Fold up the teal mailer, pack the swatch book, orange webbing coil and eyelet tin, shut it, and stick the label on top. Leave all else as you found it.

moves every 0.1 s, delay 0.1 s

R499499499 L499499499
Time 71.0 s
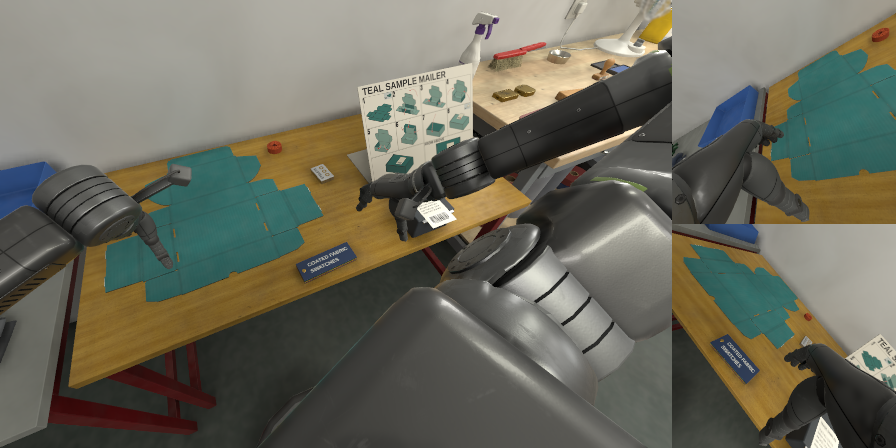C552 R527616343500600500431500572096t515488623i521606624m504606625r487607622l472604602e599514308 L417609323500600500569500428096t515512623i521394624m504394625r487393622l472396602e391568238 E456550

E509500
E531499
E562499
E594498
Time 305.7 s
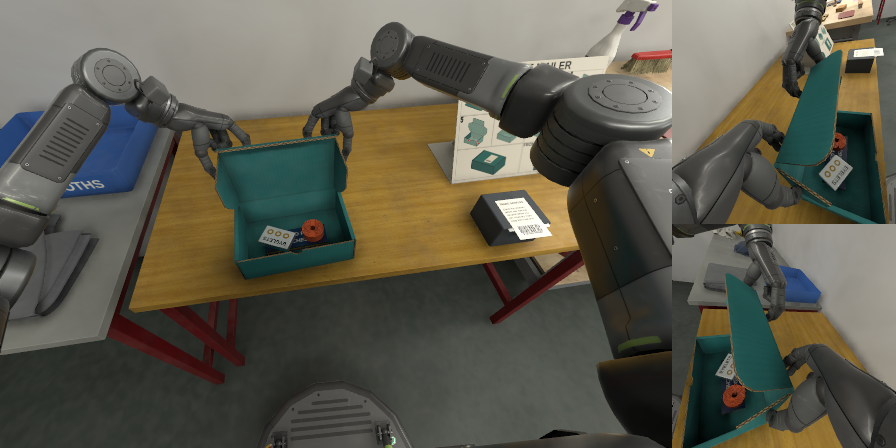C553 R497596366488595471411503546060t514509625i524584625m506584625r490540566l479539559e577546313 L451596356523595479438497421061t514491624i524415626m507416626r490460566l479461560e392577283 E495549

R503508475509502503500 L510507477509498502500
R504509477509502503500t502501500 L507509477510498502500
R505511478510501503500 L505512478510498502500t502499500e483507476
R506513479510501503500t502501500e522496490 L504514479510499502500
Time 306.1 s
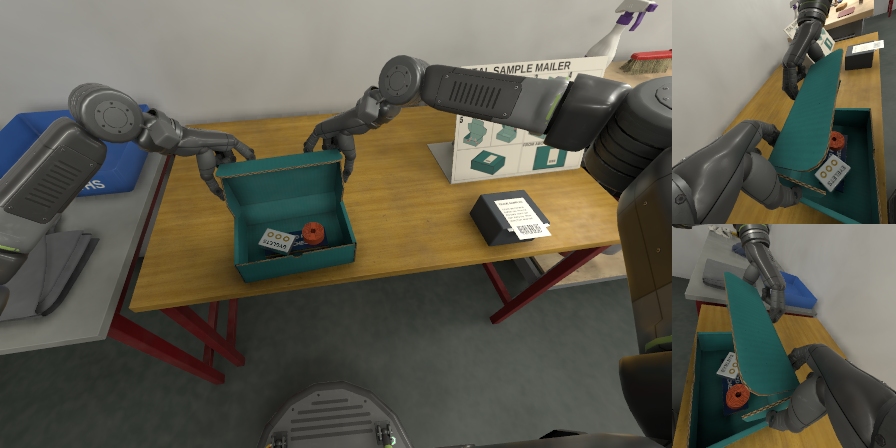C553 R498601356483598487413491548061t515509624i524585625m506584625r490540566l479539559e590545309 L453601346520598495441508420061t515492624i524415626m507416626r490460566l479461560e384581273 E495549

R506515480510501502500 L504516480510499502500
R505517481511501502500 L504517481510499502500
R505519484511501503500i500499500 L503518483511499502500t501498501i500502500
R505520486511501503500 L503519485511499502500t501498500i500502499
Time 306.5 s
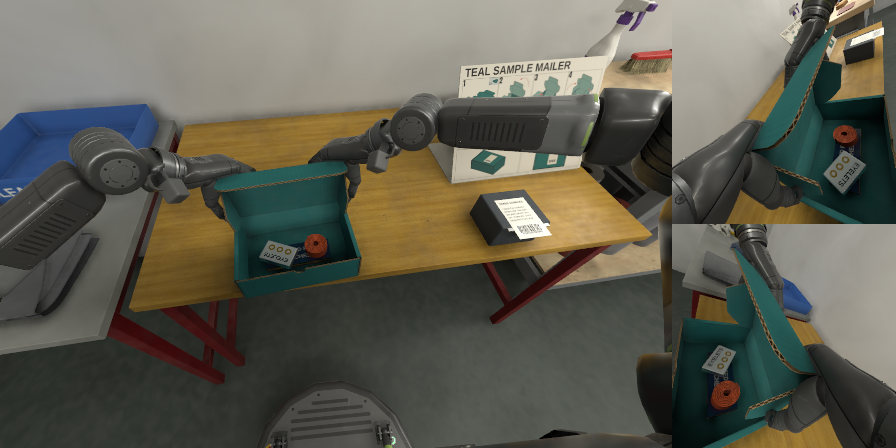C553 R500607350480598502414482547061t516509624i523585625m506584625r490540566l479539559e597542305 L454607340518598510441518421061t515491624i523414626m507416626r490460566l479461560e379584263 E495549

R503515490507500502500t501501500i500498500 L502515491507500502500
L501509497t500499500i501504500
Rt500501499i501496500
R500504500 Li501505500
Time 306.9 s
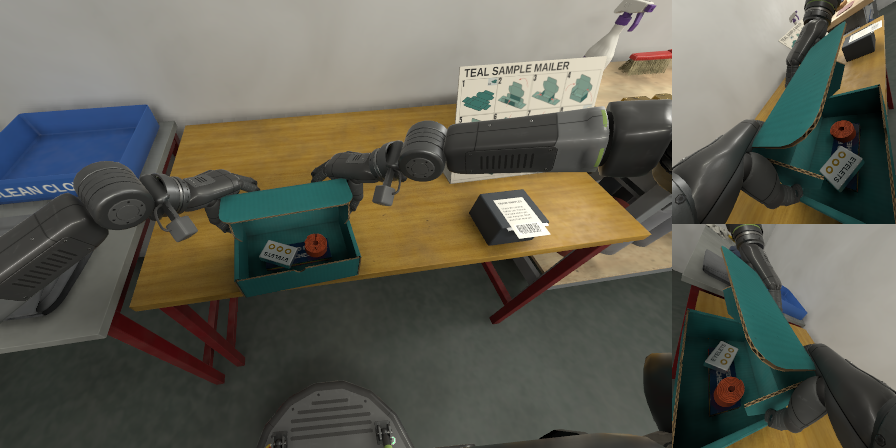C553 R501610349477597508415476546061t516509624i523586625m506584625r490540566l479539559e599542304 L455610339517597517441524423061t516490624i523413625m507416626r490460566l479461560e377586259 E495549

Rt499501500i502495501 Li501506500
Lt499500500
R501504498502500498500 L501504498501500502500i500506501
R501506496505500499500i501495500e500500500 L501505497504500503500i500507501
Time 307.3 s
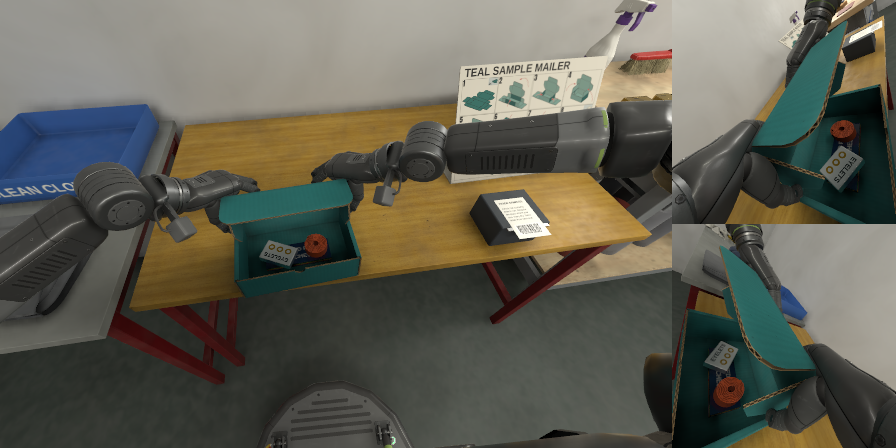C553 R501610348477597510415475546060t515510624i524586626m506584625r490540566l479539559e599542304 L455611338517597519441525423060t515490625i524414625m507416626r490460566l479461560e377586258 E495549

R501508494507499500500i501494500 L502507495506500503500
R501509493509499500500t499500500 L502508494508500503500
R501510493510500501500 L502508494510500504500i500507500
R501510493511501501500i501493500 L502509495510500504500i501508500
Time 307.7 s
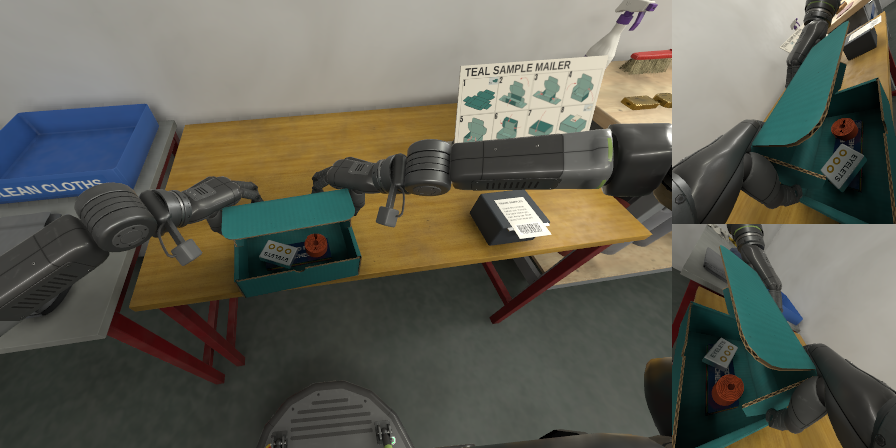C553 R501612346473593524416465541060t514510624i524586625m506584625r490540566l479539559e605552301 L455613336514593534440535428060t515490624i524415625m507416626r490460566l479461560e376588253 E495549

R501510494511500500500 L502509495509500504500
R501510495510500500500 L501509495509499504500
R500510496509500500500t501500501i501493500 L501509496508499504500
R500510497508501500500i501492500 L501509497506499504500
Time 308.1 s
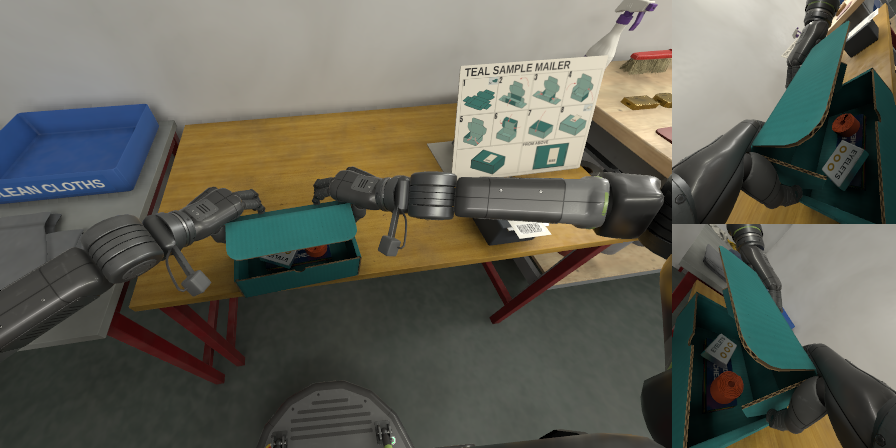C553 R501614345470588537417457535060t514509624i523585625m506584625r490540566l479539559e609566296 L455615335512588546439543433060t515491624i524415625m507416626r490460566l479461560e375591247 E495549

R500508499505501499500 L501507499503499503500i500508500
R500506500t501500500
Rt500501500i501496500m500499500
Rt500507500i500496500m500496500r500500499l500500499
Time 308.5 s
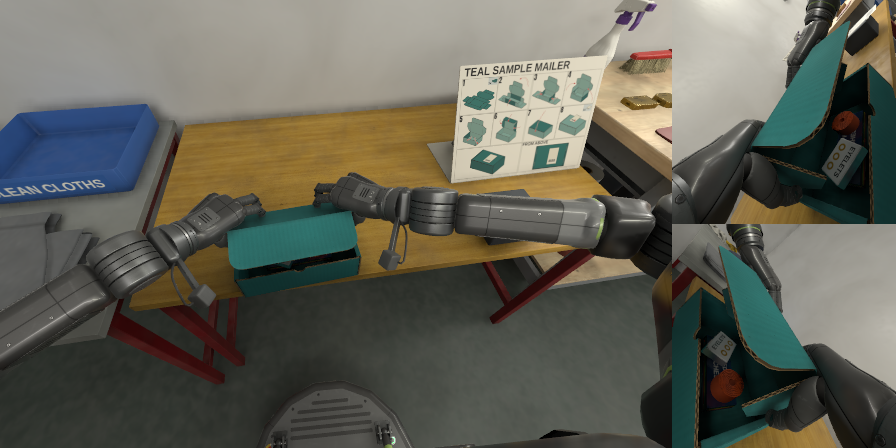C553 R501615345469586541417454533060t515509625i523586625m506584625r490540566l479539559e610570295 L456616335511586551439546435060t515491624i524415625m507416626r490460566l479461560e376593245 E495549

R500503501t501512499i500493500m500494499r500500497l500500497 Lt500500499i500509500
R504493502t501509499i500494500m500496499
R510479503t500501500i501495500m501500500r500500497l501501497
R510463501t500501500i501493500m500497500r500500497
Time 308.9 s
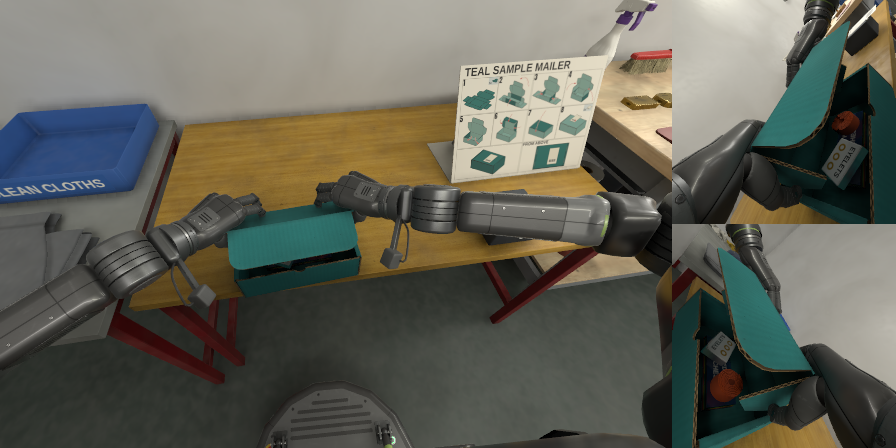C553 R504609345470586541417456533049t515516624i524581625m506579625r490540562l479540556e612566294 L456615335511586550439546435060t515491624i523415625m507416626r490460566l479461560e376593245 E495549

R506454497t500496500i501500500m500502501r500500502l500500502e505459500 Lt500500501i501509500
R500453493498502499500t500493500i500504500m500506501r500500502l500499504e502461501
R496461492496504498500r500500502
R497480495r500500502
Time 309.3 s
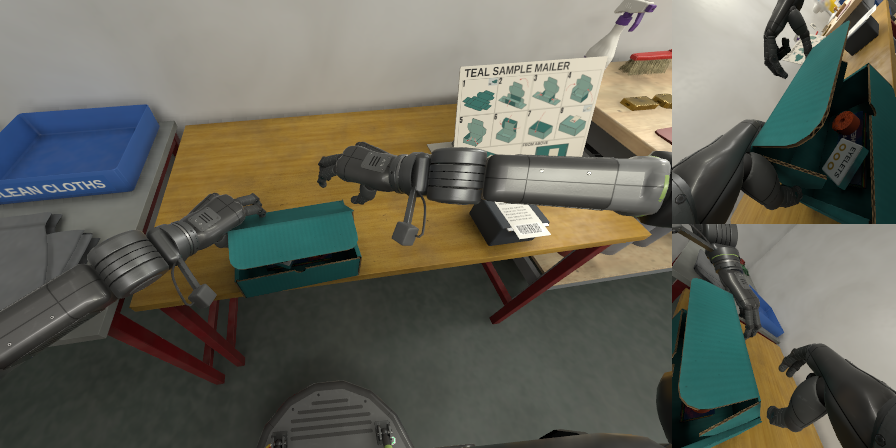C553 R504593342473588539417458537058t515511624i524583625m506584626r490540564l479539559e612551295 L456616335511586550439546435061t515491624i524415625m507416626r490460566l479461560e376593245 E495549

hold
R501500501
R501499500 L501499500500500500500
hold
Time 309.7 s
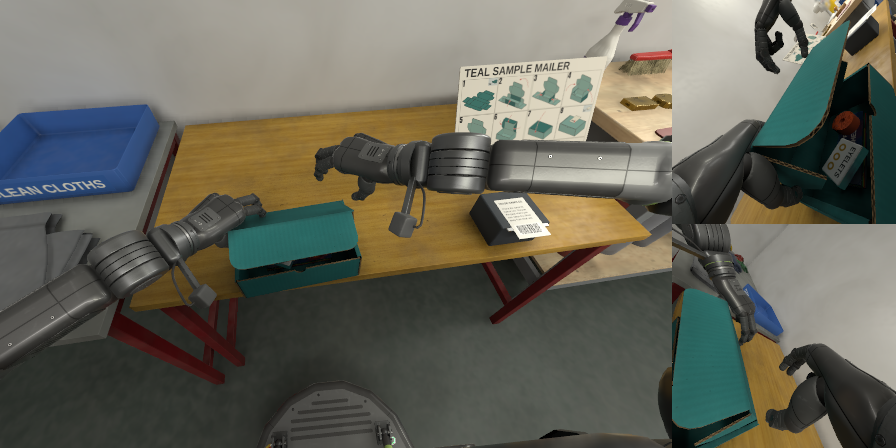C553 R503592342474588539417459538060t515509624i524584625m506585626r490540566l479539559e612550295 L456615335512585551439547436060t515491624i524416626m507416626r490460566l479461560e376593245 E495549

Lt501499500i500508499
hold
hold
R492495493495504498500 Li499506500
R484492486491509496500 Lt500498500
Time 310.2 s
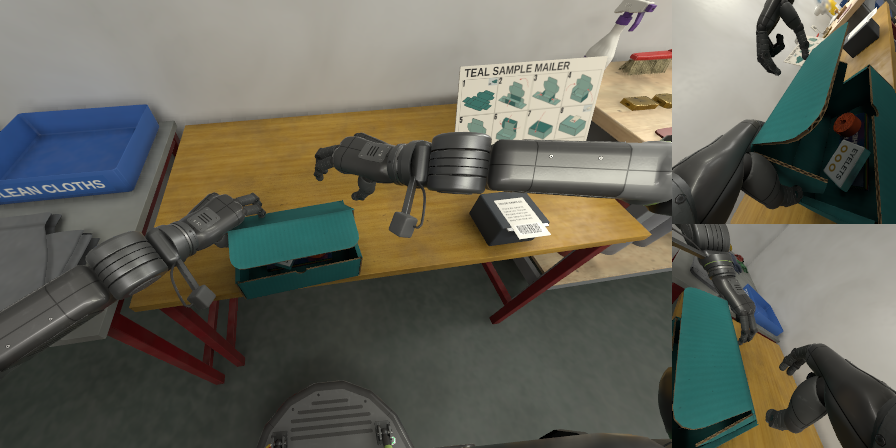C553 R503592341474589538417459539060t515509624i524584625m506585626r490540566l479539559e611549296 L456615335512585551439547436059t515491624i524418625m507416626r490460566l479461560e376593245 E495549

R480492483489512495500 Li500505500
R481496485488512494500 L499502501i500505500
R482498486488512494500 Lt500499500
R482497486487513494500 Li500504500
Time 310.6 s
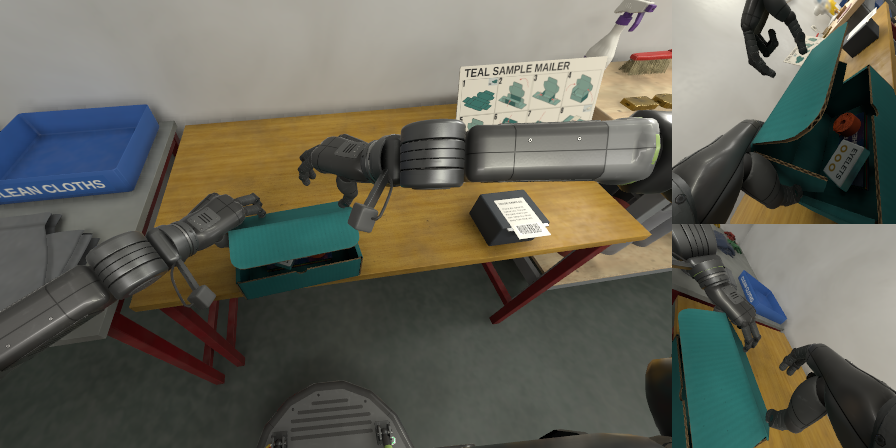C553 R494590334488596524424476561060t515509624i524584625m506585626r490540566l479539559e598544305 L456615335512585551439547436059t515490624i524417625m507416626r490460566l479461560e376593245 E495549

R482498487487513495500e463484516
R482498487488512495500e463483513 Li500504500
R482498487488512494500
R482498487488512495500 Li500503500
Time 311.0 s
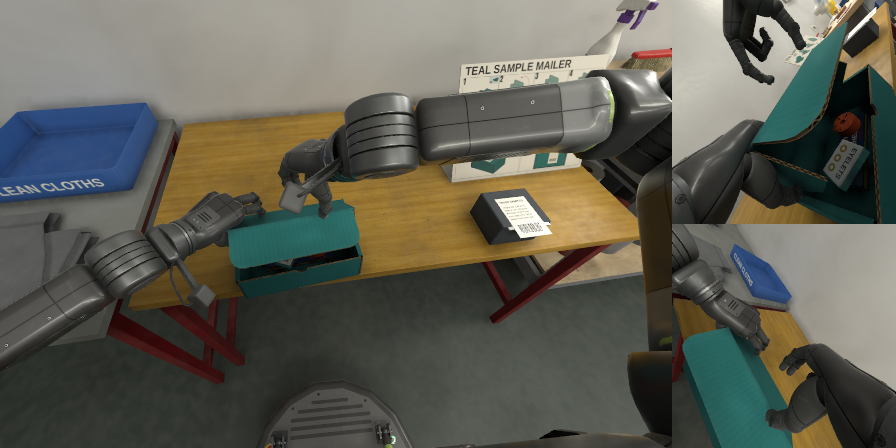C553 R488589328498600508435492575060t515509624i524584625m506585626r490540566l479539559e583537311 L456615334512585551439547436059t515490624i524417625m507416626r490460566l479461560e376592245 E495549

R486507489490510496500
R490514492492508496500
R496521495 Lt500500501
R500522498 L499499502t500500501i500503500
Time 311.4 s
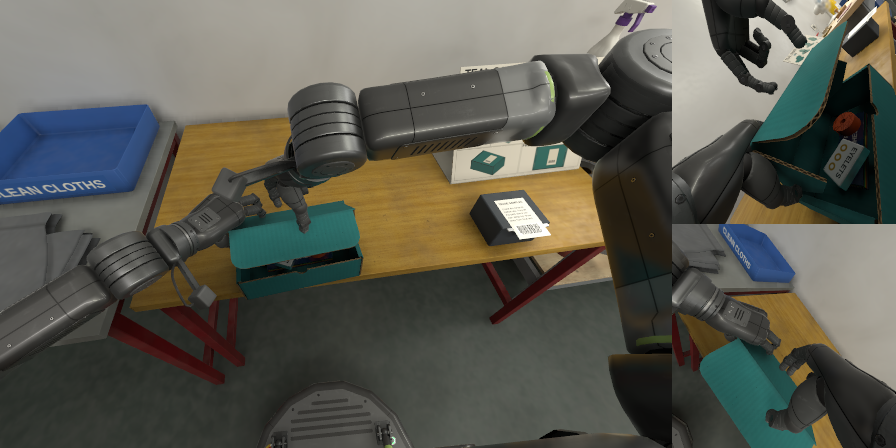C553 R482595323505600494446508584060t515509624i524584625m506585626r490540566l479539559e573538314 L456615335512585551439546436059t515490625i524417625m507416626r490460566l479461560e376593245 E495549

R502514499500500501500 L492490507t501500500
L486481514t500501500i500502500m500501500
L488479524498502502500t500496499m500503499r500500499l500500499
L495484531496505504500t500500499i500497500m500499500r500500499
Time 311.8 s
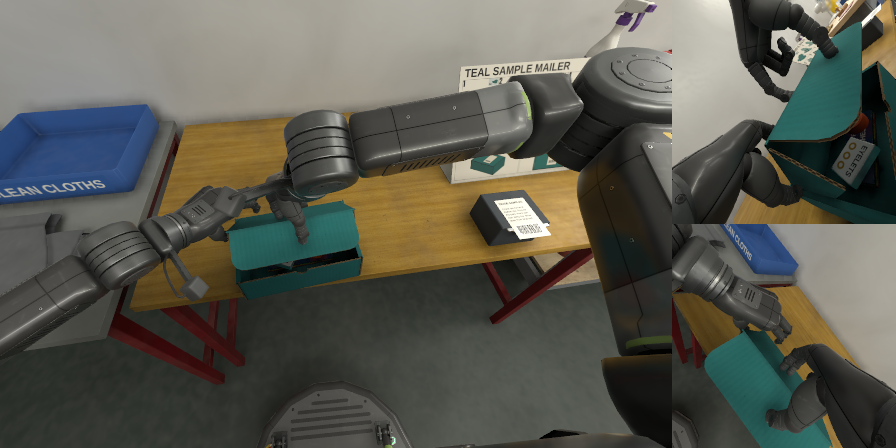C553 R482599323504600494446507584060t515509624i524584625m506585626r490540566l479539559e573541314 L452611339511586550439545435058t515491625i524419625m507416625r490460566l479461560e374587249 E495549

R501500500500500500500 L504491526494508506500m500499500r500499500
L509496518492511508500t500502500r500500501
L510499513492513508500i500499500
Rt500501500 L510499511491513508500
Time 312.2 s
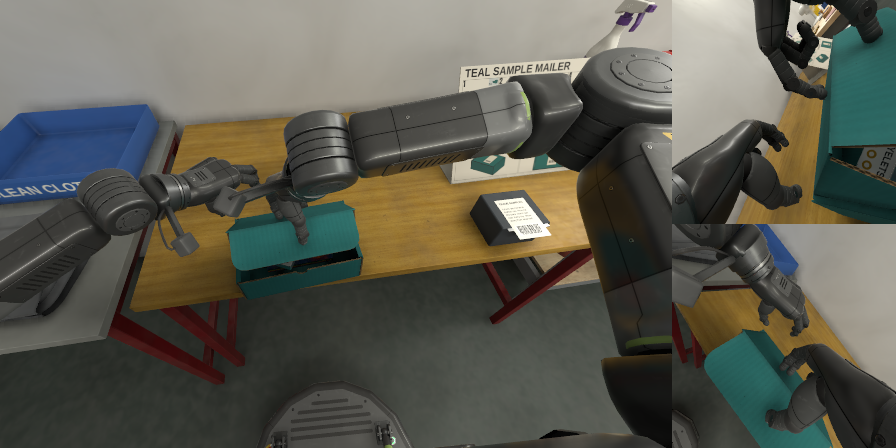C553 R482599323504600493446508584061t515509624i524584625m506585626r490540566l479539559e573541314 L453608349508591540426533441059t515491624i524416625m507416625r490460566l478461559e378582262 E495549

L511500510491513509500
L511500511491514509500
L511500511491514509500
L512501511491513509500
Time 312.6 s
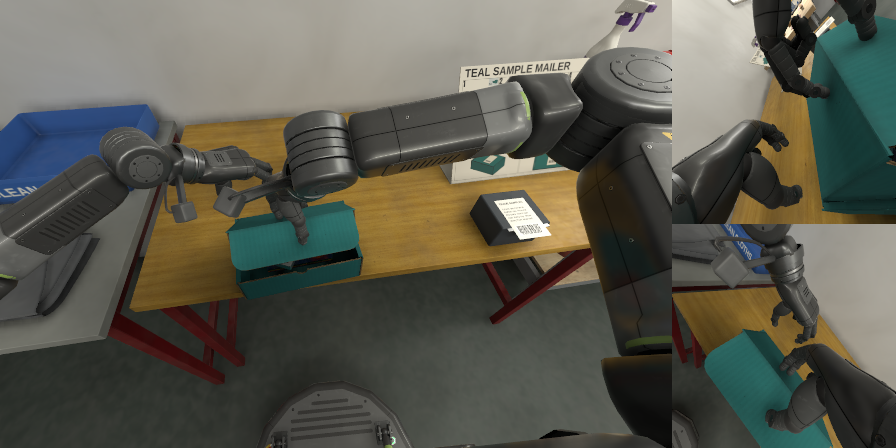C553 R482599323504600494446508584060t515509624i524584625m506585626r490540566l479539559e573541314 L457609353503597526412515454060t515491624i524416625m507416625r490460567l478461559e386579276 E495549

L516505512492512508500
R501500499501500501500 L520510513492511508500
R502505497507500504500 L523519511495508505500
R503510496512500508500t500502500 L525527507
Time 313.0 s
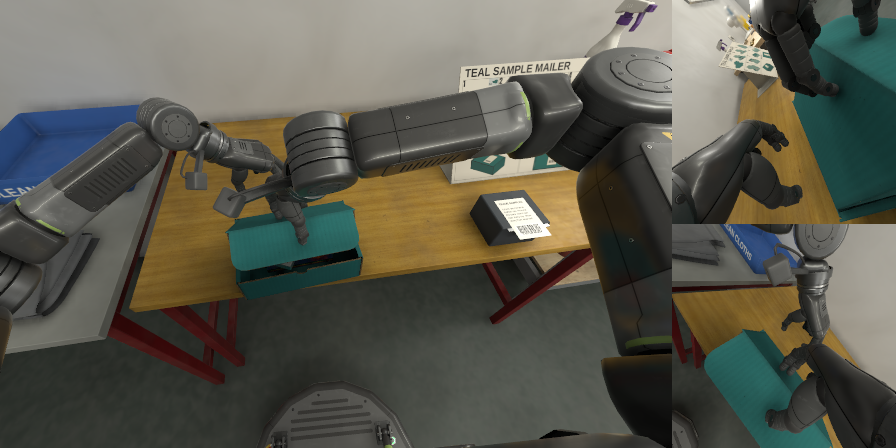C553 R482600323502600498446503584061t515509624i524584625m506585626r490540566l479539559e573542314 L466614359495599513404499471060t515491624i524416625m507416625r490460567l478461559e398578288 E495549

R503513496515500510500e511516500 L518531502500500501500
R502515498515500510500t499502500e508518500 L509531498e506512499
R500515501512500508500 L503527495
R499514505508500505500 L501520493
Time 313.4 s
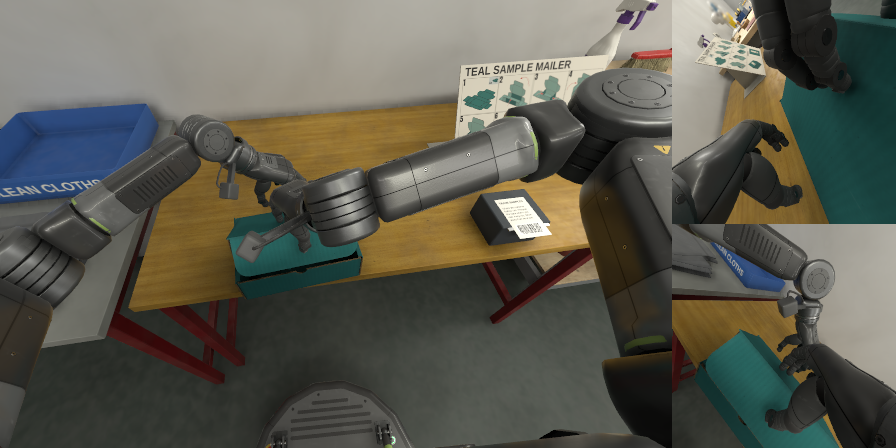C553 R482605323489598517447479582061t515508624i524584625m506585626r490540566l479539559e576548314 L470627359494599513404498471060t515491624i524416625m507416625r490460567l478461559e401583288 E495549

R499515509505500503500 L501512495
R499514511503500502500
R501515505506500503500t499504500
R503517498510500506500t499506500 Li501500500
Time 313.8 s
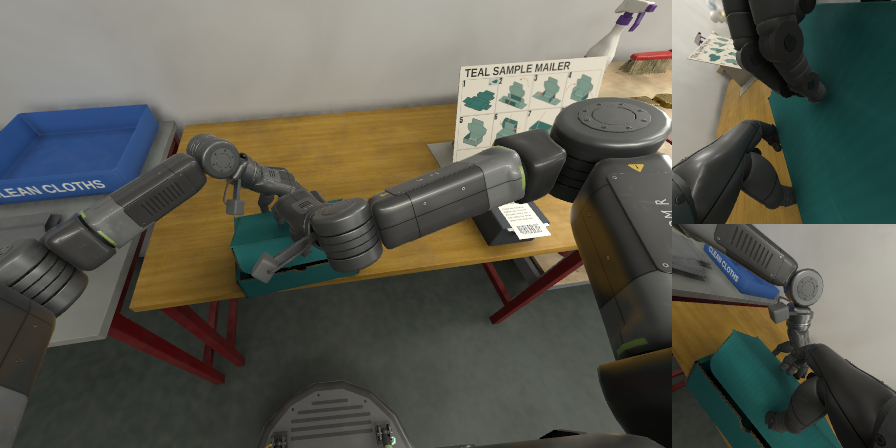C553 R482611326485596524448472581063t516506624i524584625m506585626r490540566l479539559e577555314 L471630358494599513405499470060t515491624i523416625m507416625r490460567l478461559e401585287 E495549

R504518493513500508500e504531496
R505515492513500509500t498507500e505529495 Li502500500
R503509495509500506500t498507500
R501503498t498506500
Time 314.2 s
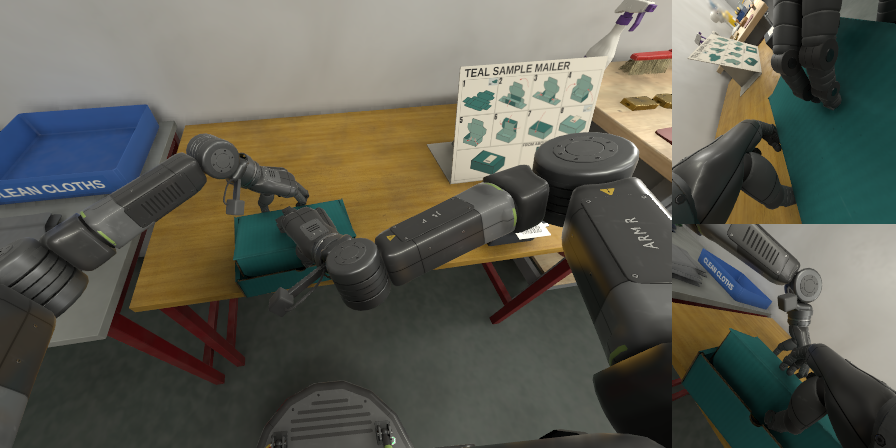C553 R482617324476590537451456575061t515509624i524585625m506585626r490540566l479539559e579566312 L471630358494599513405499470060t515491624i523415625m507416625r490460567l478461559e401585287 E495549

hold
hold
hold
R504500499495501497500t498502501i500502501m500502500 Li501501500
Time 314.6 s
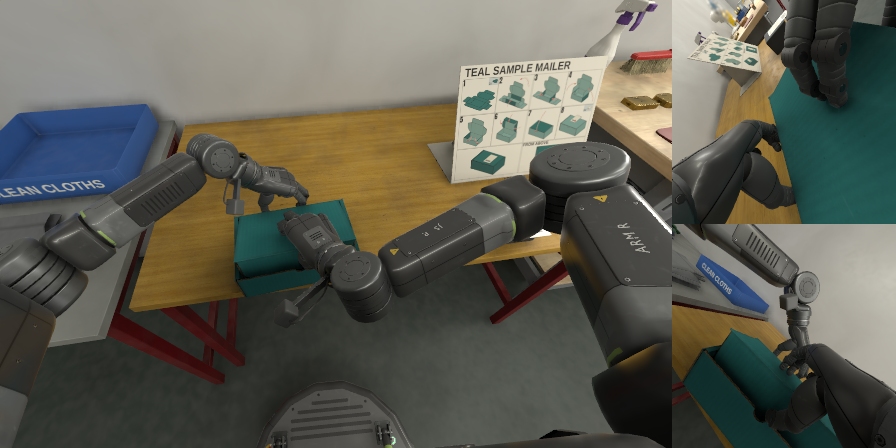C553 R482617323475589538451454575060t515509624i524585625m506585626r490540566l479539559e579566312 L471630358494599513405499470060t515491624i524415625m507416625r490460567l478461559e401585287 E495549

R506500497489501493500t498501501m500503500
R506500496487500491500t498499500i500501500
R505501497486500490500e496479503
R503502497486500490500t501501500i499500500m500498500e492480503
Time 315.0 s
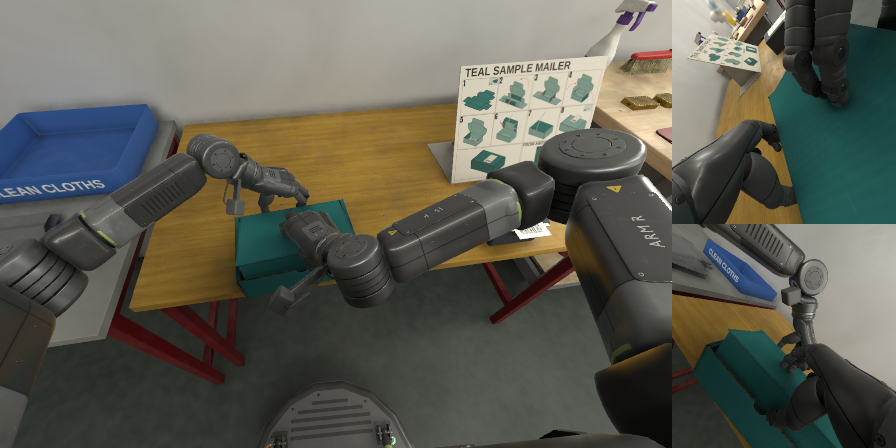C553 R485618321486597522448474581064t514510625i524589626m506589626r490540566l479539559e579559313 L471630358494599513405498470060t515491624i524416625m507416625r490460567l478461559e401585287 E495549

R501502497486500491500t501497500i499498500 L500499498
R500503496486500491500
R500506496488500492500
R500508497492500495500
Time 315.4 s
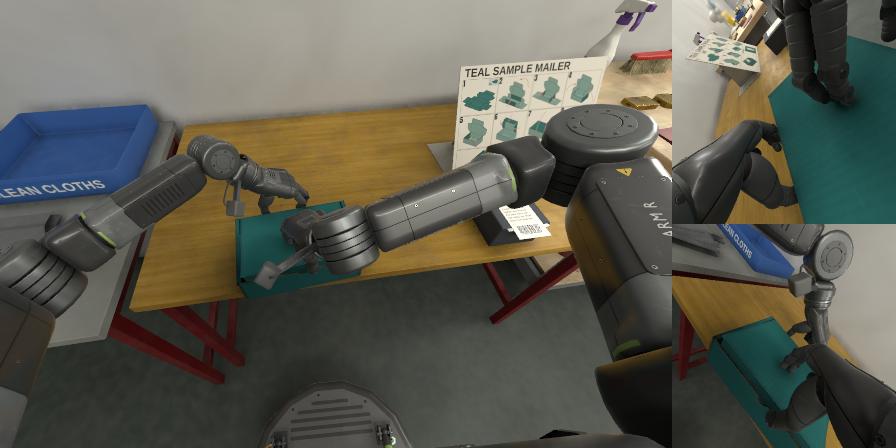C553 R485620320499600503446497584066t515507625i523587626m506589626r490540566l479539559e575554314 L471630358494599513404498471060t515491624i524416625m507416625r490460567l478461559e401585287 E495549

R501509497495500497500m500496500
R502506497m500496499e499499501
R502504498 Li499500500
R501504498
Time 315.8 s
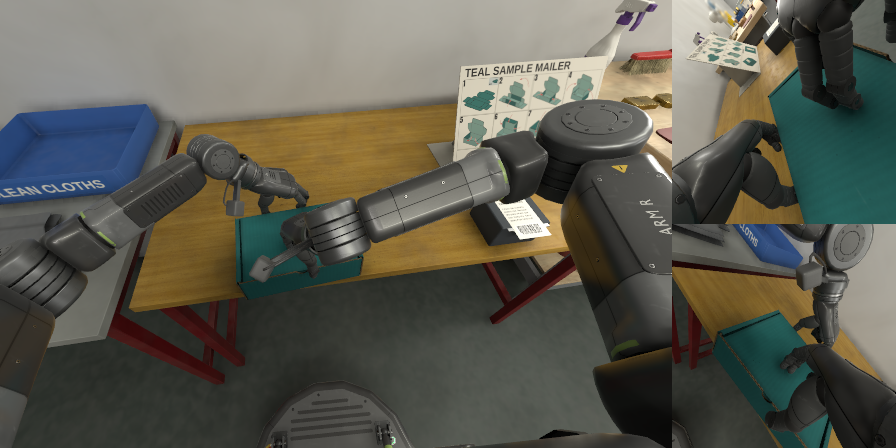C553 R485621319501600499446501584065t515507625i523588625m506586625r490540566l479539559e574553315 L471630358494599513404498471060t515491624i524416625m507416625r490460567l478461559e401585287 E495549

Ri501499500
L500497501t500497500i500503500m500503500
Rm500500501 L497489509t500491500i500509500m500508500
R501503499 L493478518t500488500i500512500m500512500
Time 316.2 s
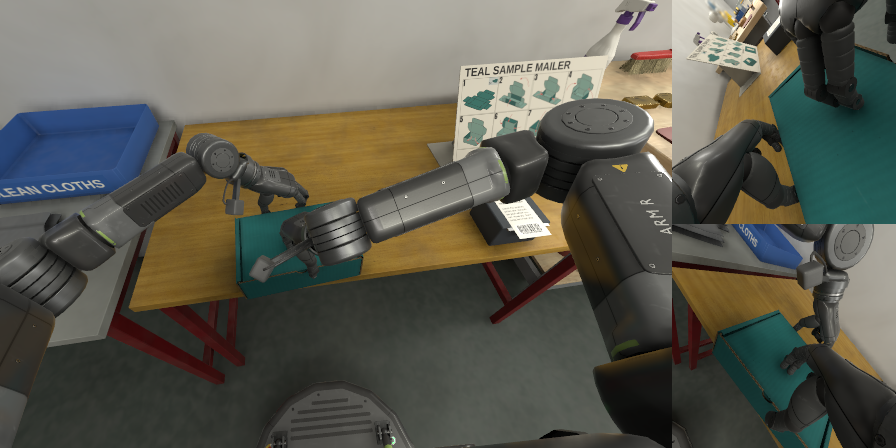C553 R485621319500600499446501584064t515507625i523588625m506585624r490540566l479539559e574554315 L470629359494599513404498471053t515487624i524420625m507419625r490460567l478461559e401584288 E495549

R500503506m500501501 L490467519t500496500i500501500m500502500r500500499
R498503514m500502501 L487461514t501488498i500505499m500505498r500500497l501500499
R497503519 L483459508499499500500t500498500i500503500m500503500r500500499l501500500
R496504520i500504500m500505501 L480462502498496499500t500501500i500501500m500501500r500500501
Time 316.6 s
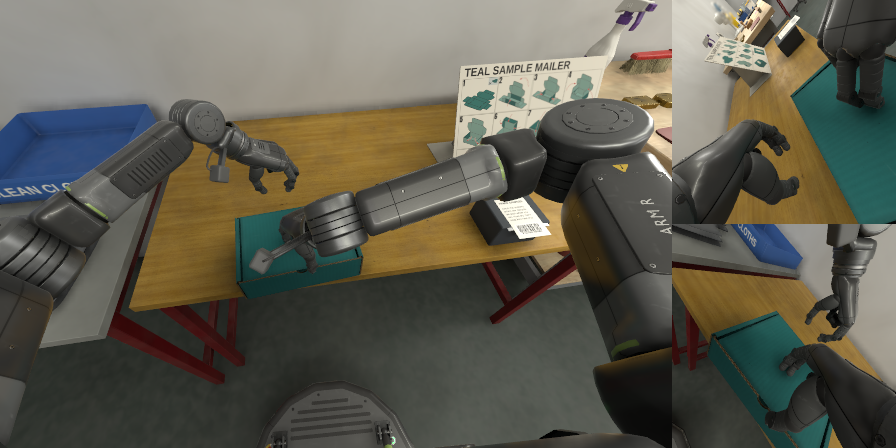C553 R484621324501600499446501584061t515507625i524583625m506583625r490540566l479539559e574553315 L464613366494599513405498470034t516476624i524427625m507427624r490460565l479461559e402577292 E495549

R496504520i500505501m500506502 L476474489496492498500t500491498i499505499m500505499r500499500l500500499e479487489
R497504519i500506501m500507502 L472484477495488498500t499500500i500501500m500501500r500500501l500500501e470492479
R499504513i500508501m500508502 L470492470494486497500t500494499i500504500m500503500r500500499l500501500e467496473
R501505505i500508500m500508501 L473494471494487497500t500505501i501499501m500499501r500500501l500500501
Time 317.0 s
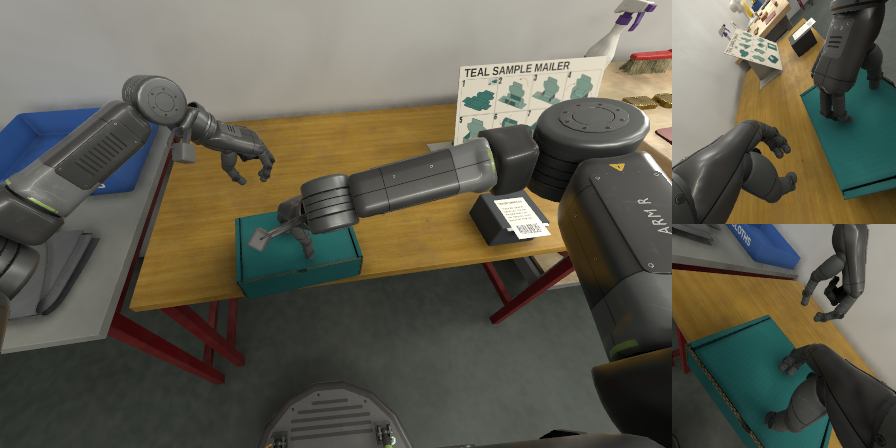C553 R482621331500600499445501584063t515506625i524584626m506584625r490540566l479539559e573553315 L451605356497600504412499453028t515474623i523430625m507430625r490460565l479461559e391573284 E495549

Ri499508499m500509501 L484496481495491498500
Ri499508499
Rm500508501 L501500500
Rm500509501
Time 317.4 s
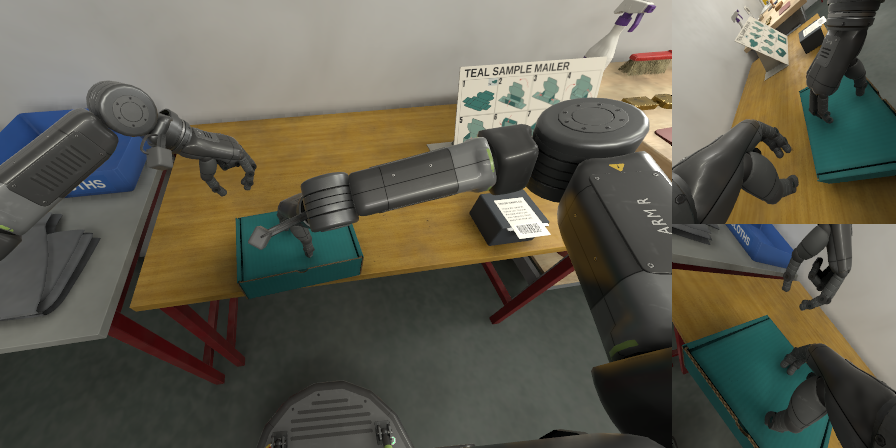C553 R482621331501600499445501584067t515506625i523591625m507585625r490540566l479539559e573553315 L449604353498600501414499448033t515478624i524429626m507429625r490460566l479461560e386573280 E495549

R502503500500501500500i500500499m499510501
R501496493502501502500
R500489485505500504500i500497500m499510501
R498489478510500506500i500497501m500501500e501501500
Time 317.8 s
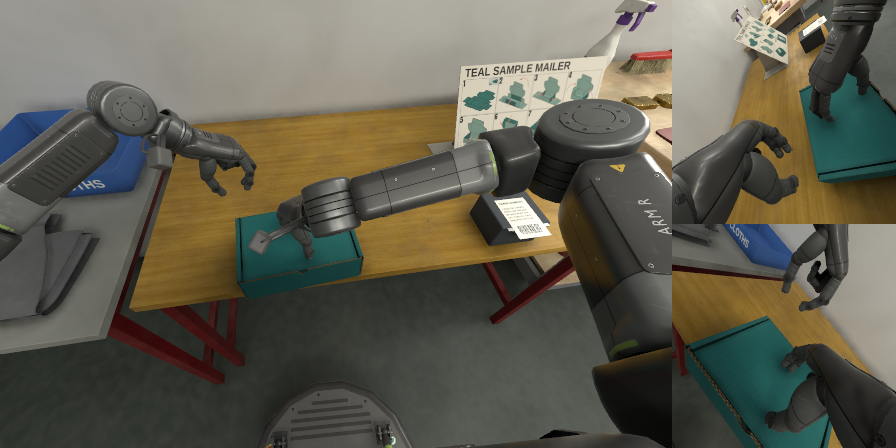C553 R482619328498600503446496584071t515507625i523591625m506594626r490540566l479539559e574554314 L449605352498600501414498449034t515478624i524429626m507429625r490460566l479461560e386572279 E495549

R497493473513500508500i500497501m501494500
R496497472514499509500m501493500
R496501476514500509500
R498509483514500510500 L501499500
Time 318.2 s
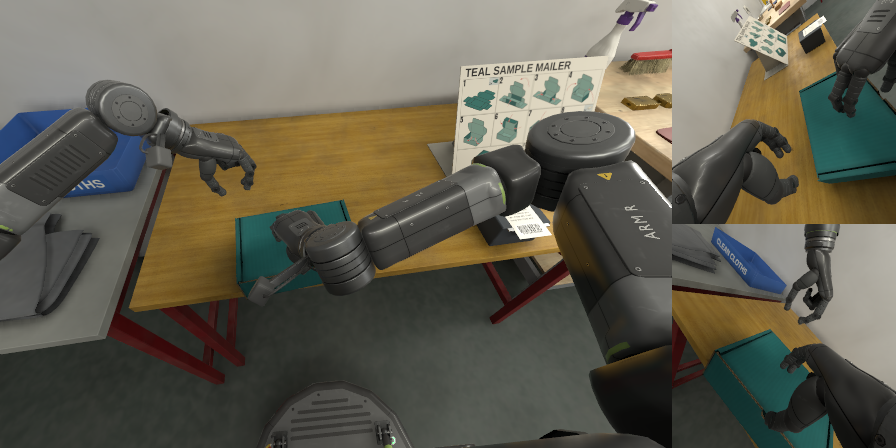C553 R480618318486596523448473581066t515507625i523588626m507588626r490540566l479539559e572560315 L449604352498600501414498449034t515478624i524429626m507429625r490460566l479461560e386572279 E495549

R501515490514500510500e498529496
R502516498513500508500
R500514504510500507500
R499509510506500504500
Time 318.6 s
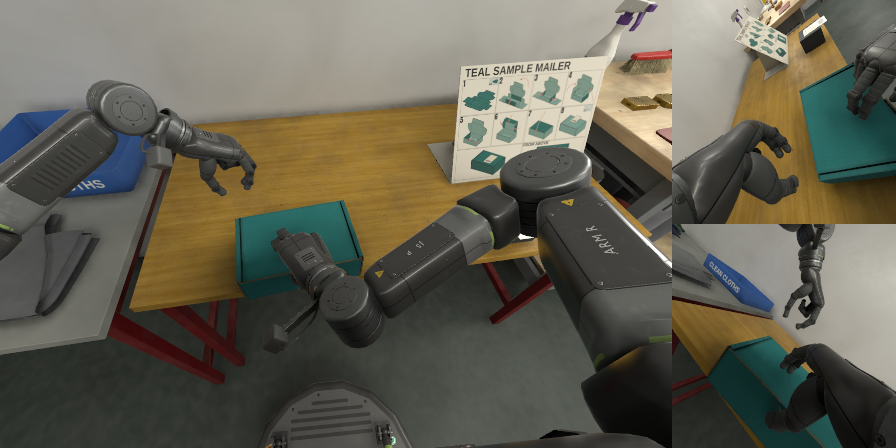C553 R479625318473587541453451573066t515507625i523588626m507588626r490540566l479539559e572571313 L449604352498600501414498449034t515478624i524429626m507429625r490460566l479461560e386572279 E495549

R498503515
R497499518e502492502
R497499519e500491502
R496500519t499503500
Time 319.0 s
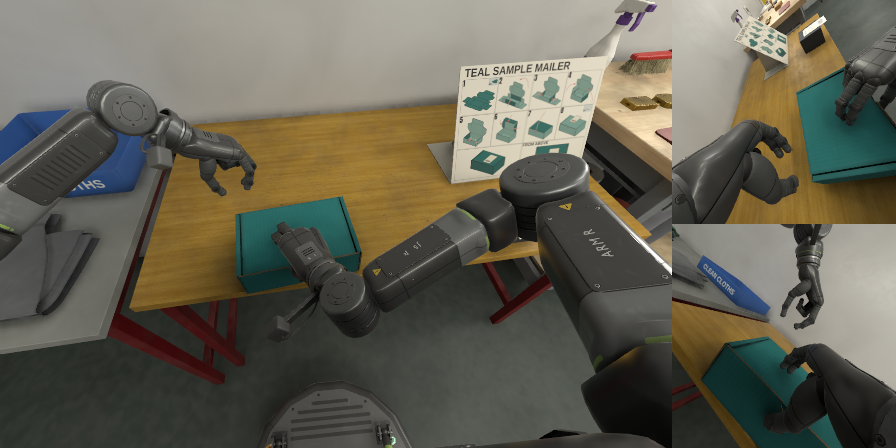C553 R477625326473587542453450573068t515505625i523588626m507588626r490540566l479539559e573570313 L449605353498600501414498449034t515478624i524429626m507429625r490460566l479461560e386572280 E495549

R496499518
R499499510
Rt499502500
R501499499
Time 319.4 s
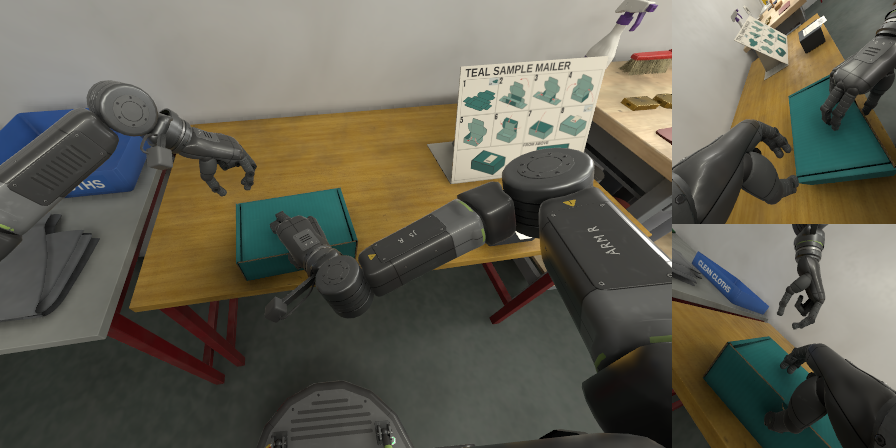C553 R477625329473587542453450573067t515506624i523588626m507588626r490540566l479539559e573569313 L449605352498600501414498449034t515478624i524429626m507429625r490460566l479461560e386572279 E495549

hold
R501497498t499500500i500498500m500497500
R504485491i500493500m500491500
R508471484t500499500i500489500m500488500e505483502
R510460483i500489500m500487500e507473503
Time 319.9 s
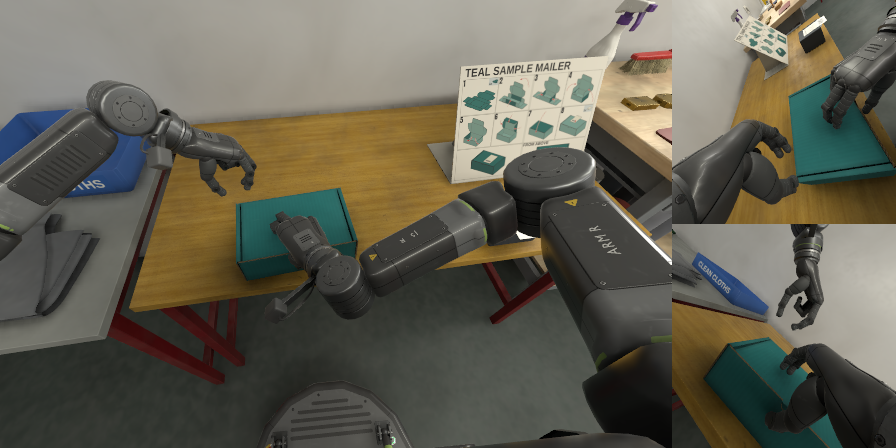C553 R478619326473587542453450573059t514506624i523581626m507580626r490540566l479539559e574566313 L449605352498600501414498449034t515478624i524429626m507429625r490460566l479461560e386572279 E495549

R514457488500499500500i500488500m500494500e514470500
R528471499497497498500i500495500m500494500e537472492
R544488510494494497500t500501500i500499500m500498499e559474480
R552495515493494499500t501509500i500497499m500495498l500500499e569477470
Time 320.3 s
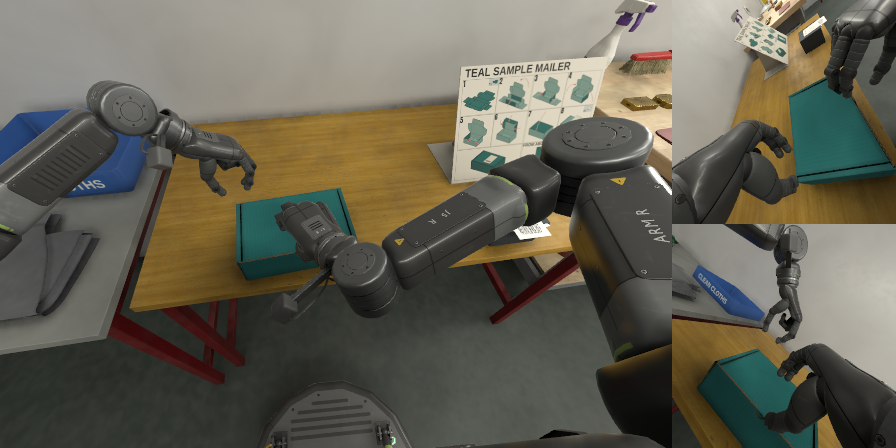C553 R490607325473589537449454573051t515506625i523572626m506571626r490540566l479539559e589554310 L449605352498600501414499449034t515478624i524429626m507429625r490460566l479461560e387572279 E495549

R554496514494495501500t500502500i500497500m500499500l500500501e566482462
R551496513495496502500t500506500l500500501
R552497514495497503500t500509500
R552498514496499506500t500514500
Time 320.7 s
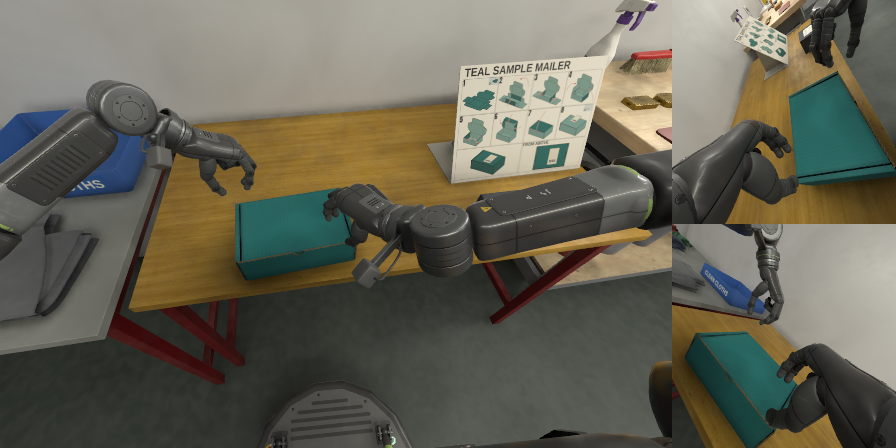C553 R509606330470591529445458573043t515512625i523569626m507570625r490540566l479539560e615549291 L449604352498600501414498449034t515478624i524429626m507429625r490460566l479461560e386572279 E495549

R552497514497500508500t500508499i500497499m500496499l500500499
R552498513499500508500t501516497i499492498m499491497r500501498l500500497e535502449
R552497513500500509500t500503500i500501500m500501500r500500501l501500500e528503451
R552499511501501510500m500504501r500500501e522509453
